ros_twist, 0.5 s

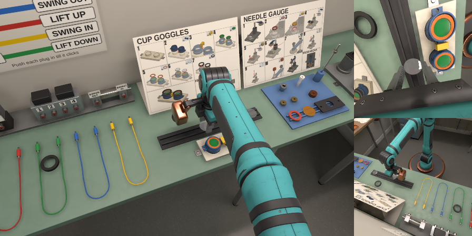R 634 -105 51, 0 0 -100, -100 -6 0, 45. Camera 152 186 821, 56 -21 -80, -30 -95 3

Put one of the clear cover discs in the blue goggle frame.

twist: {linear: {x: -0.124, y: -0.003, z: 0.020}, angular: {x: 0.01, y: 0.01, z: 0.00}}
gripper: {position: 0.039}
